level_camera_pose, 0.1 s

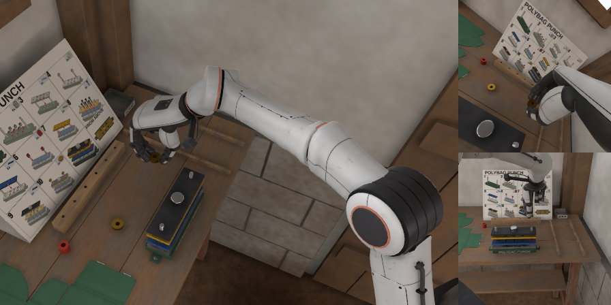R -77 850 648, 1 100 -1, -94 1 33, 17, tips 22 46 176, 34 85 178, 8 84 177, -14 60 79, -31 60 72. Base. Camera 997, 10 78 62, 99 -12 0
R481712412501600499406501533017t500500500i500500500m500500500r500500500l500500500 B500500500

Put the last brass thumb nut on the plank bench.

R475722413500600500407500536002t501517495i499492497m500493496l501500500
